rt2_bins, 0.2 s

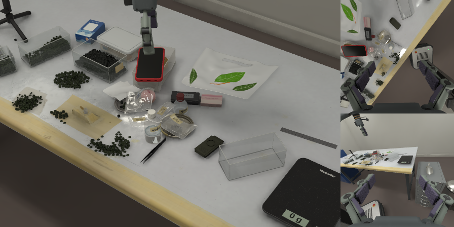R 484 -332 1024, 38 90 -20, 89 -41 -19, 106. L 444 430 1102, 6 -5 -100, -18 -98 4, 106. Camera 345 -672 1836, 9 75 -66, 99 -15 -2

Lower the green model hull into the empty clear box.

0 128 128 128 128 128 128 0 148 124 130 124 118 102 0
